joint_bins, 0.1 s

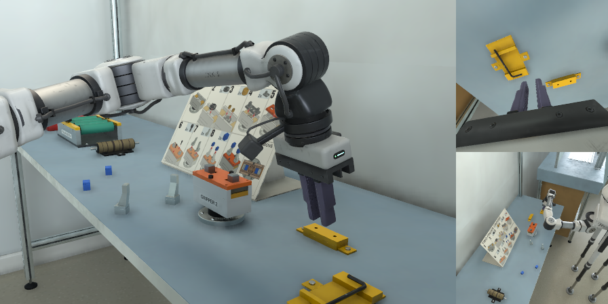R joints -32 97 80 112 -86 -92 106, 709 -191 907, 25 -3 -97, 10 100 -1, 17. Torso joints 549. Base. Camera 263 -594 1141, 55 80 -24, 82 -57 0

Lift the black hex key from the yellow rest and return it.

151 135 144 105 116 118 125 38 128 128 128 128
